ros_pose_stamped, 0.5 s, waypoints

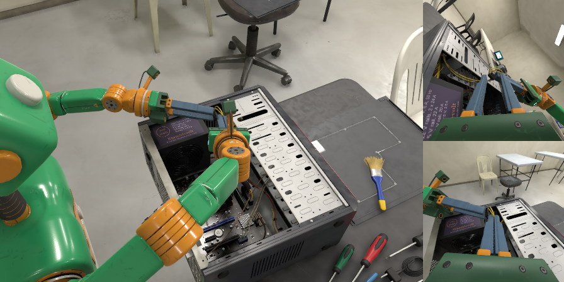R 496 115 243, 33 83 -45, 91 -41 -8, 1. L 477 150 238, 80 -60 -6, -18 -34 92, 30. Camera 198 -420 908, 28 57 -77, 89 -45 0
right_pose: {position: {x: 0.4956, y: 0.1147, z: 0.2430}, orientation: {x: -0.726, y: -0.446, z: -0.421, w: 0.311}}
right_gripper: {position: 0.0009}
left_pose: {position: {x: 0.4768, y: 0.1505, z: 0.2376}, orientation: {x: 0.703, y: 0.193, z: 0.420, w: 0.540}}
left_gripper: {position: 0.0301}

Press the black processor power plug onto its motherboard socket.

right_pose: {position: {x: 0.4956, y: 0.1146, z: 0.2430}, orientation: {x: -0.726, y: -0.446, z: -0.420, w: 0.311}}
right_gripper: {position: 0.0000}
left_pose: {position: {x: 0.4693, y: 0.1566, z: 0.2369}, orientation: {x: 0.703, y: 0.193, z: 0.420, w: 0.540}}
left_gripper: {position: 0.0381}
